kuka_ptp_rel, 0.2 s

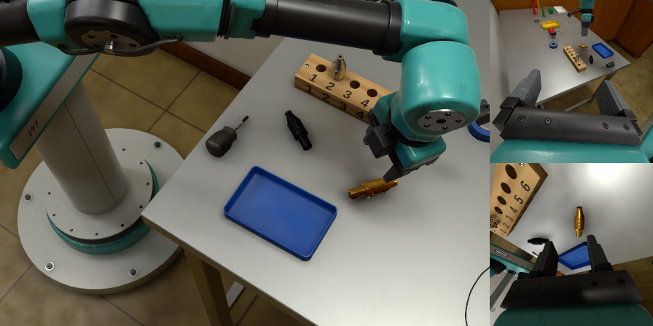R joints -17 64 46 -12 86 152, 772 -68 109, -20 6 -98, 74 -64 -19, 50. L joints 27 -6 130 81 49 43, 413 313 272, 76 -58 -29, -63 -77 -11, 94. Camera 824 -546 883, -26 43 -87, 90 43 -5

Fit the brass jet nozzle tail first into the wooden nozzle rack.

R: PTP_REL {A1 -1.12, A2 3.70, A3 -3.05, A4 -7.04, A5 3.74, A6 6.99}
